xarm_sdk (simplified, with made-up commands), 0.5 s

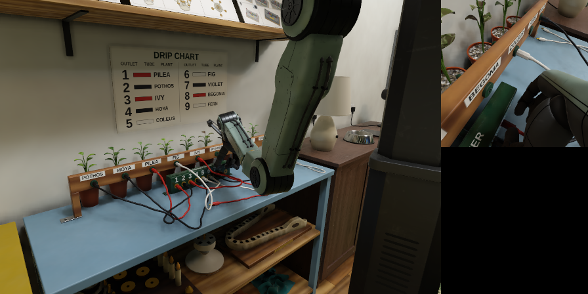R 541 -350 835, 37 15 -92, -17 -96 -23, 13, tips 23 34 129, 23 79 131, 8 53 83, -13 51 74. Base. Camera -109 573 1263, 56 -78 -28, -81 -59 1
arm.set_servo_cartesian([541.3, -349.8, 834.9, -165.9, -19.3, -14.9])
arm.set_gripper_position(95)
arm.move_thumb(23.1, 34.2, 128.9)
arm.move_index(23.3, 79.0, 130.5)
arm.move_middle(8.2, 53.4, 83.3)
arm.move_ring(-13.4, 50.6, 74.0)
base.move(0.0, 0.0, 0.0)

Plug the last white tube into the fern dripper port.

arm.set_servo_cartesian([540.0, -349.9, 927.5, -165.9, -19.2, -14.8])
arm.set_gripper_position(75)
arm.move_thumb(22.9, 35.2, 128.8)
arm.move_index(23.4, 77.7, 130.6)
arm.move_middle(8.2, 52.3, 89.0)
arm.move_ring(-13.4, 48.5, 79.1)
